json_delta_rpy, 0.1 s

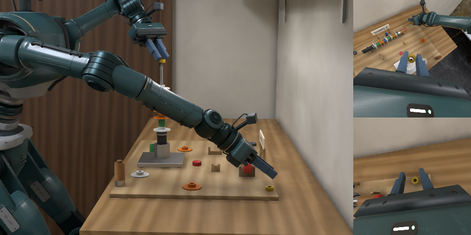R 760 -259 65, 78 8 -62, 10 -99 0, 37. L 448 8 350, 49 -48 -72, -71 -70 -1, 21. Base. Camera 608 -1625 453, -7 98 -18, 100 7 0

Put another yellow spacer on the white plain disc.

{"left": {"position": {"x": -0.3, "y": 0.1, "z": -10.4}, "grip": 0.00}}
